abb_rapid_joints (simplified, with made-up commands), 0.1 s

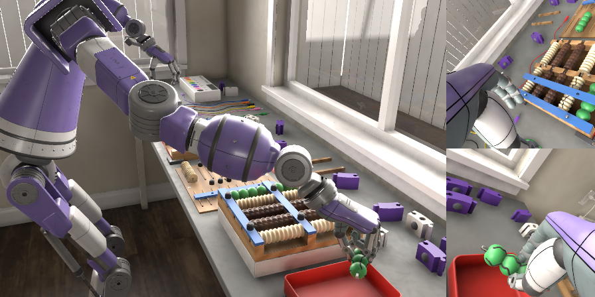R joints 57 61 -31 39 57 -30 16, 501 -706 96, 13 -11 -99, 75 -64 17, 7, tips 16 31 124, 16 61 125, 7 45 63, -11 43 55. L joints 58 107 -63 126 96 -25 -14, 350 358 196, 0 0 -100, -86 51 0, 61, tips 15 -9 124, 21 -85 125, 4 -85 125, -12 -85 122. Torso joints 466. Base. Camera 36 -1269 611, 30 87 -39, 95 -32 -1
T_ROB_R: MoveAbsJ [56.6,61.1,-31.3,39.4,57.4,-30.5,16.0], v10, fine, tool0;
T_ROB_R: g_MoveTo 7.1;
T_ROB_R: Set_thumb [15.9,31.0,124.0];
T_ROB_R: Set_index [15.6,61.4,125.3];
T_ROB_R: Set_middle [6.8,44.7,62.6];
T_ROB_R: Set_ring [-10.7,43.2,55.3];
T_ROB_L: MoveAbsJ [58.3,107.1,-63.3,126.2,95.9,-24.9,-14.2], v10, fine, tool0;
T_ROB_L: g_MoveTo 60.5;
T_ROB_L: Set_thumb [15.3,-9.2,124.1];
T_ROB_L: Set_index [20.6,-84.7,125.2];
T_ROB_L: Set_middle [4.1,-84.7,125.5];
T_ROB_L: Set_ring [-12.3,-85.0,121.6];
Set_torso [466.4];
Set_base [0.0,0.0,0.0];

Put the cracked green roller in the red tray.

T_ROB_R: MoveAbsJ [56.3,60.7,-31.4,39.0,56.9,-29.7,16.6], v20, fine, tool0;
T_ROB_R: g_MoveTo 0.0;
T_ROB_R: Set_thumb [17.2,47.0,119.1];
T_ROB_R: Set_index [17.5,45.4,119.5];
T_ROB_R: Set_middle [6.8,44.7,62.5];
T_ROB_R: Set_ring [-10.6,43.2,55.3];
T_ROB_L: g_MoveTo 60.9;
T_ROB_L: Set_thumb [15.3,-8.7,124.1];
T_ROB_L: Set_index [20.6,-85.0,125.4];
T_ROB_L: Set_middle [4.0,-85.4,124.9];
T_ROB_L: Set_ring [-12.4,-84.3,122.1];
Set_base [0.0,0.2,0.0];
